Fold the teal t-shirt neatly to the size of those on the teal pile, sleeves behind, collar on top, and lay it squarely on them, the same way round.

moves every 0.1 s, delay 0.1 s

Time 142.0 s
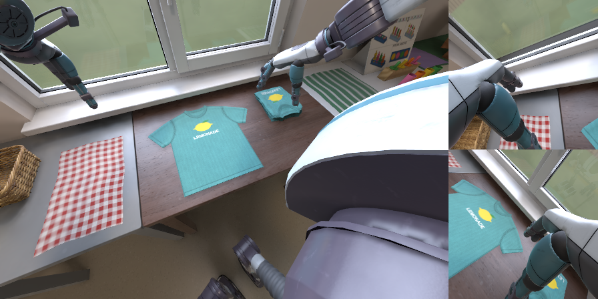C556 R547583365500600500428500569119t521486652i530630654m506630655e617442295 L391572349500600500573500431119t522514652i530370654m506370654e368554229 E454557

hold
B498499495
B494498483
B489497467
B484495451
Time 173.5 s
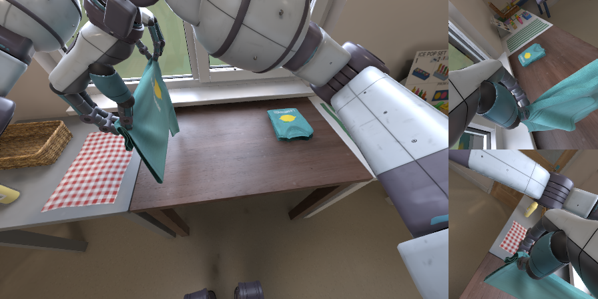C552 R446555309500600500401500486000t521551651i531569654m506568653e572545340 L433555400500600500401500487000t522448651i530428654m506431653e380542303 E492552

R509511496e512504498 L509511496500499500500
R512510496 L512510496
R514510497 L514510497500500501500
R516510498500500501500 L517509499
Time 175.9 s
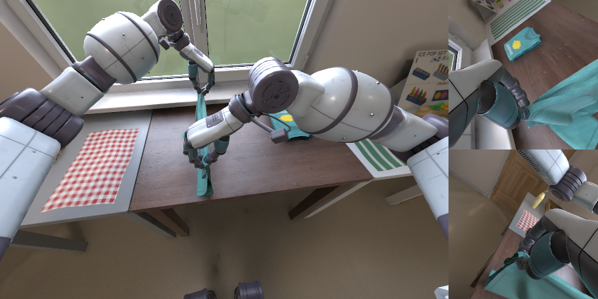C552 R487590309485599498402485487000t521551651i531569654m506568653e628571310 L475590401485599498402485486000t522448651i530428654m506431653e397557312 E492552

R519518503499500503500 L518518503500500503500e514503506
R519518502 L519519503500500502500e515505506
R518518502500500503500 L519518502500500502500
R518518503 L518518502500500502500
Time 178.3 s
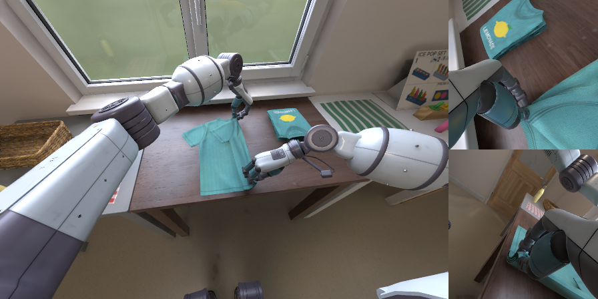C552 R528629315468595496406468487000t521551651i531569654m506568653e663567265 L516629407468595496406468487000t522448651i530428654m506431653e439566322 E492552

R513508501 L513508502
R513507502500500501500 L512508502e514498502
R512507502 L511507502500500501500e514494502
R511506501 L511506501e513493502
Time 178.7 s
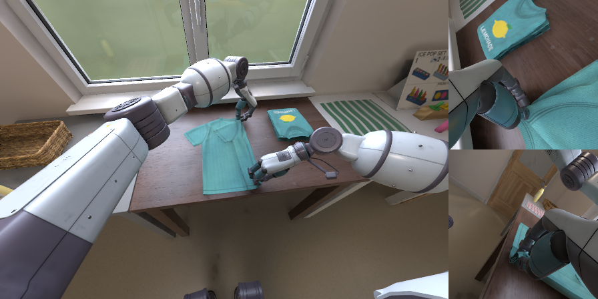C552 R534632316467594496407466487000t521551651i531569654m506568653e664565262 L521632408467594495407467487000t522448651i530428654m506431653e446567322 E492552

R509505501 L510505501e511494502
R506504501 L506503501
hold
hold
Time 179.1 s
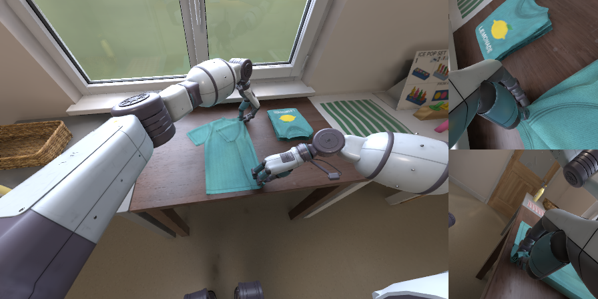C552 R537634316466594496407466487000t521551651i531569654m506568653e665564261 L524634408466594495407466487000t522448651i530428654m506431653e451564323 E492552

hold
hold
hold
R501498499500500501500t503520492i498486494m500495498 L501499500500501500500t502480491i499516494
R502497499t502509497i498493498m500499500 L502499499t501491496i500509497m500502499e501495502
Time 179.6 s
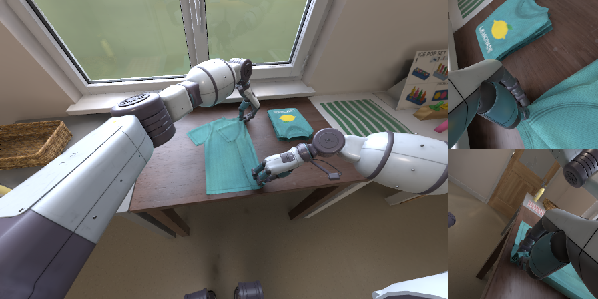C552 R537634316467594496407466487000t521551651i531569654m506568653e665564261 L524634408466594496407466487000t522448651i530428654m506431653e450564323 E492552

R503497499t501494501i499504500m500506501 L503498499t500507501i500499500m500494501
R504497500t501492502i500503501m500504502 L504497500t499509502i500499501m500496502
R505498501499500500500t501488502i500507501m500507502 L505497501t499513502i500494501m500493501
R506498501t500493501i500504501m500503501 L506497501t499507502i500497501m500498501
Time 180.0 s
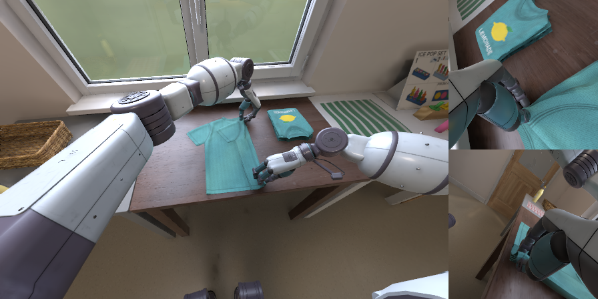C552 R538633316466594496407466487007t521545653i530572654m506573654e666562260 L525633408466594496407466487007t522455653i530428654m506427654e451563323 E492552

R506497501t500494500i500505500m500505500 L506498501t500506500i500495500m500495500
R505496501t500499500i500501500m500500499 L505496501t500501500i500499500m500499500
R505494501500500499500t500497500i500503500m500503500 L505493501t500503500i500496500m500496500
R506490500501500498500t500495500i500506500m500506500 L506490501500500498500t500506500i500494500m500494500
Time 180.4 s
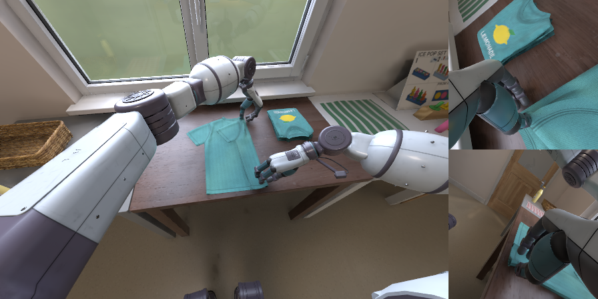C552 R540632317466594495407465488018t521539653i530577655m506577654e667560259 L528632409466594496407466487018t521461653i530423655m506423655e454562323 E492552

R506484500501500497500t500491500i500509500m500509500 L506485500500500497500t500509500i500491500m500491500e496489502
R504480500501500495500t500489500i500511500m500511500 L504480500500500496500t500511500i500490500m500490500e490484502
R500476500501500494500 L500475500501500494500e482485503
R495473499500500493500 L495473499501500492500i500496500m500496500
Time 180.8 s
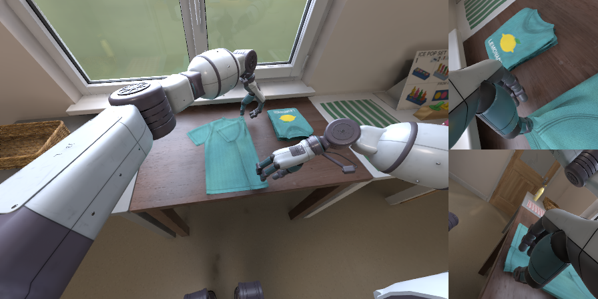C552 R542625317471596497405471487038t521529653i530587655m506587654e668556258 L530625409471595496405470487039t521471653i530413655m506413655e453558324 E492552

R490473498500500492500 L488473499501500491500
R486475498501500491500 L486474499501500491500
R490484499 L489484499500500494500
R496493500
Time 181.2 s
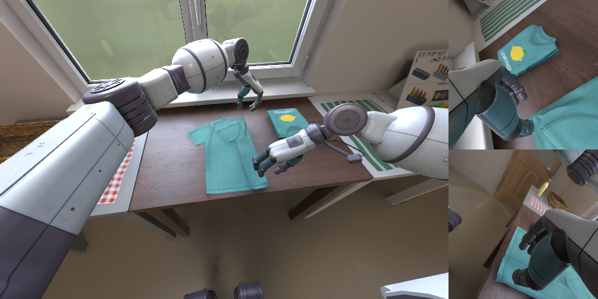C552 R539614316482598498402482487043t521526653i530590655m506590655e667556261 L526614408482598498403482487043t521474653i530410655m506410655e441556324 E492552

hold
hold
hold
hold
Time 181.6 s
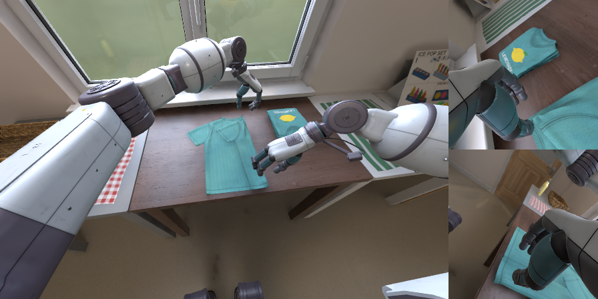C552 R539614316482598498402482487043t521526653i530590655m506590655e666556262 L526614408483598498402483487044t521474653i530410655m506410655e438556324 E492552

R499500500
R499500500 L499500501
hold
hold
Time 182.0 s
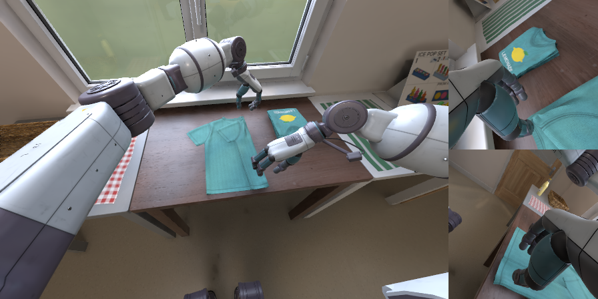C552 R538614316482598498402482487043t521526653i530590655m506590655e666556262 L526614409483598498402483487044t521474653i530410655m506410655e439556324 E492552

hold
L497500500500504497500t501497500i500501500m500501500
L494501501500509495500t501492499i500504499m500502499
L491502502499512493500t500497500i500502500m500502500
L491502502498513492500t500497500i500504500m500504500
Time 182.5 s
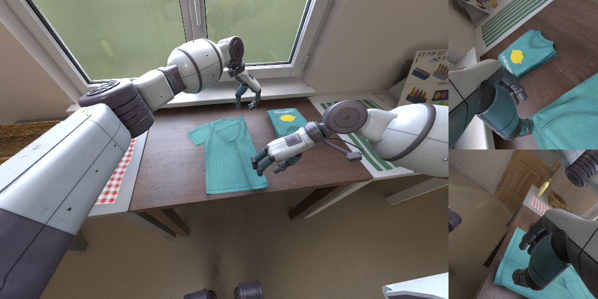C552 R538614316482598498402482487043t521526653i530590655m506590655e666556263 L525614409486599499401486493040t521471653i530412655m506411654e438557324 E492552

L491504502498514491500t500496499i500502500m500501500
L491505502499514491500t501487497i500508498m500504499
L491507502499514492500t500499500i500502500m500502500
L490508503499513493500t500502500m500501500
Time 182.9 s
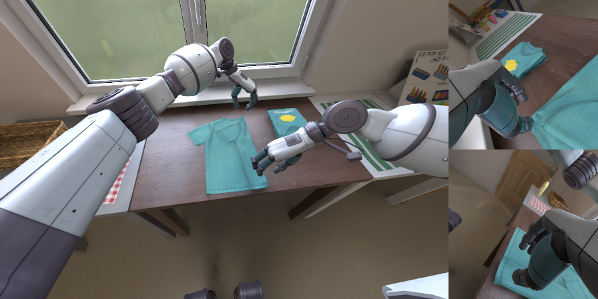C552 R538614316482598498402482487043t521526653i530590655m506590655e666556262 L522615409498600498401499513029t522465652i530416654m506414654e440561323 E492552

L492510502499512493500t500495499i500504499m500503499
L493512502499511494500t500501501i500501500m500502500e520495502
L494514502499509496500m500500501e522492502
L495513502499507497500t500497500i500503500m500502500e524493502
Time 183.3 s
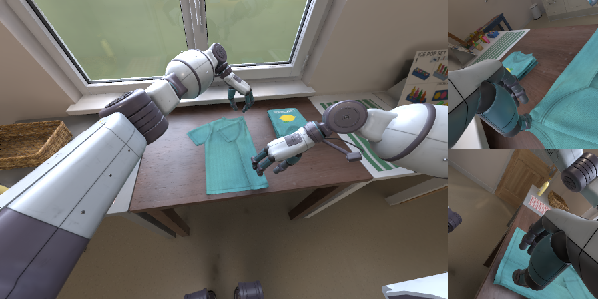C552 R538614316482598498402482487043t521526653i530590655m506590655e666556262 L518619410509600497405509530022t522461652i530420653m506417653e446562323 E492552

L497514501499505497500t500500501i500500501m500502501
L498514501500504498500t500497499i500501500m500502499
L499515500500502499500t501490498i500505499m500504499
L499516500500501500500t500502500i500500501m500501500
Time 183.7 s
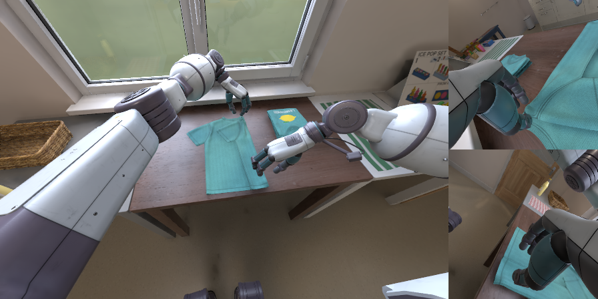C552 R538614316482598498402482487043t521526653i530590655m506590655e666556262 L517625411513599495408514537023t522462653i530420654m506419654e455561323 E492552

L500518500i500499501
L500519500e535497498
L500513500e530495497
L501505499e516496499
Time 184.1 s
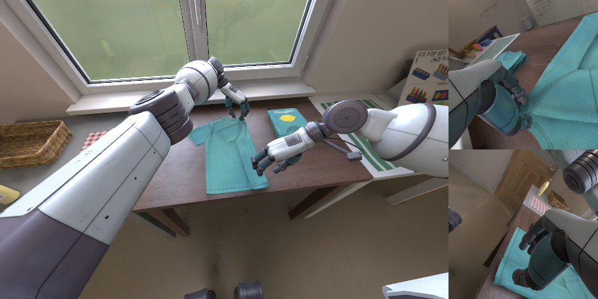C552 R538614316482598498402482487043t521526653i530590655m506590655e666556262 L517632411514599495409515538023t522463653i530421655m506420654e465561323 E492552

hold
hold
hold
L501501500
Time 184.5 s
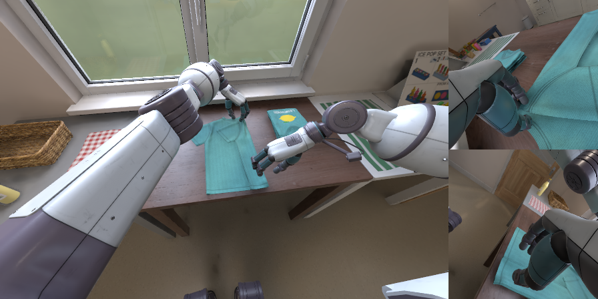C552 R538614316482598498402482487043t521526653i530590655m506590655e666557263 L517634411513599495409514538023t522464653i530420655m506420654e469560322 E492552

hold
L500502499
hold
L500502500
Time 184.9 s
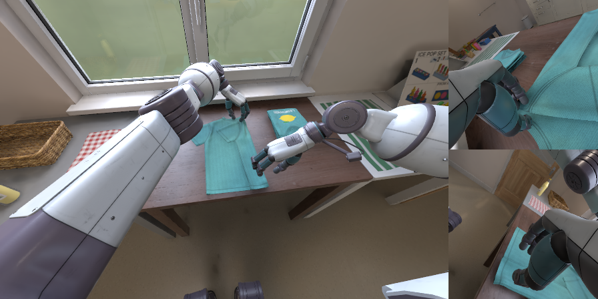C552 R538614316482598498402482487043t521526653i530590655m506590655e666557262 L517634411513599495409514538023t522464653i530420655m506420654e469561322 E492552

L501502500
L501502499
L500502499
hold
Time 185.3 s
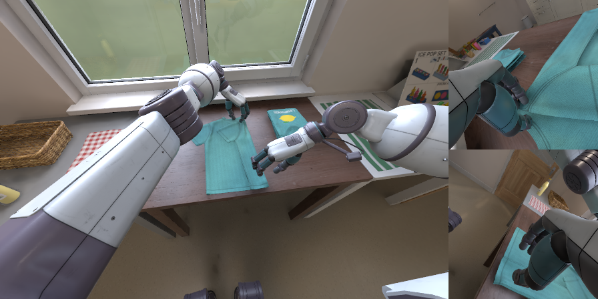C552 R538614316482598498402482487043t521526653i530590655m506590655e666557262 L517635410513599495409514538023t522464653i530420655m506420654e468561322 E492552

hold
hold
Lt500501500i500499500m500499500
L500500501501499500500
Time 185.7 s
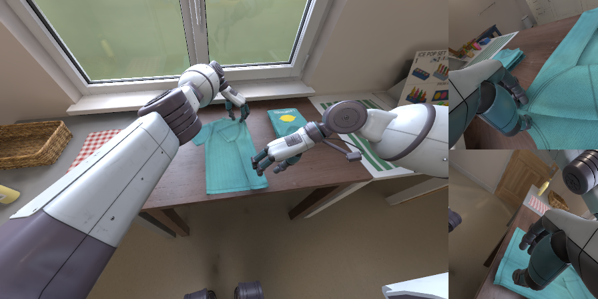C552 R538614316482598498402482487043t521526653i530590655m506590655e666557262 L517635410513599495409514538023t522464653i530420655m506420654e468562322 E492552

hold
L499501500
L501500500500500499500
hold
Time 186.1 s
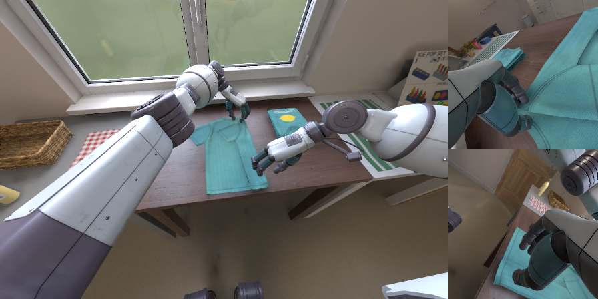C552 R538614316482598498402482487043t521526653i530590655m506590655e666556262 L517635410513599496408514538025t521464653i530420655m506419654e463564322 E492552

hold
Le507496501
Le519490500
L500499500e539481499
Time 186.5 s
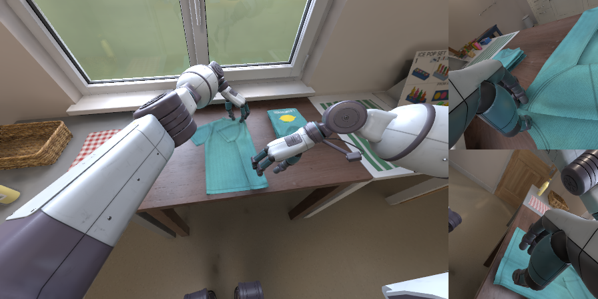C552 R538614316482598498402482487043t521526653i530590655m506590655e666557262 L517635411514599495409514538025t521464653i530420655m506419654e464564322 E492552

hold
hold
hold
hold
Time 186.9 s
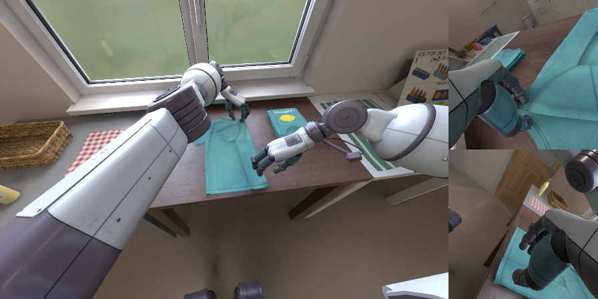C552 R538614316482598498403482487043t521526653i530590655m506590655e666556263 L517635411514599495409515538025t521465653i530420655m506419654e474559322 E492552

hold
hold
hold
hold
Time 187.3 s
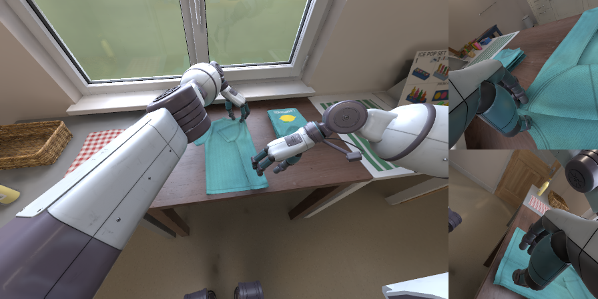C552 R538614316482598498402482487043t521526653i530590655m506590655e666556263 L517635411514599495409514538025t521465653i530420655m506419654e474559322 E492552

hold
L500500501
hold
hold
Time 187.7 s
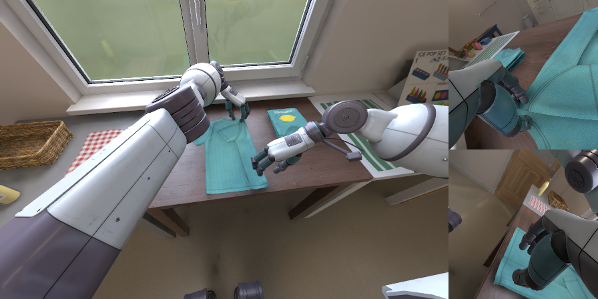C552 R538614316482598498402482487043t521526653i530590655m506590655e666556263 L517635411514599495408514538025t521465653i530420655m506419654e473559322 E492552

L500500500
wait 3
L501500500
hold
hold
